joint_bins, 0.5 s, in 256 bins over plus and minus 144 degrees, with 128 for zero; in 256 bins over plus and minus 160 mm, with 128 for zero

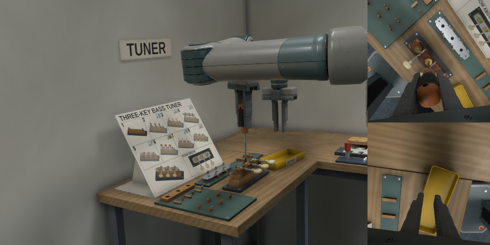R joints 78 73 -84 122 -96 87 -33, 472 -411 128, -1 0 -100, -99 15 1, 22. L joints 89 3 -84 96 90 -96 144, 517 -113 205, 0 0 -100, 77 -64 0, 33. Torso joints 782. Base. Camera 67 1153 475, 47 -86 -19, -88 -46 -6

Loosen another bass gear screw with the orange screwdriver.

128 128 128 128 128 128 128 44 128 128 128 128 128 128 74 46 131 128 128 128
